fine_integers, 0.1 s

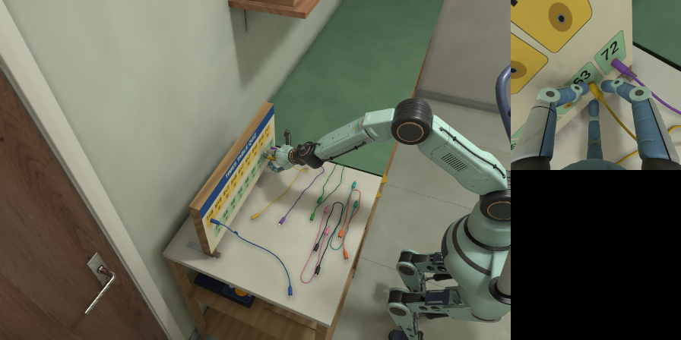R 732 -10 91, 75 -27 -60, -66 -32 -68, 25, tips 0 -21 147, 20 6 146, -19 7 144. Base. Camera 259 963 1198, 33 -59 -73, -90 -43 -6
73235,-999,9107,-19912,16243,-12081,2503,0,-2055,14651,1963,606,14562,-1921,705,14437,0,0,0

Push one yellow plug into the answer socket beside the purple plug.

72332,-867,8998,-19916,16236,-12080,2680,0,-2385,14785,1972,651,14538,-1987,680,14417,17,1,1
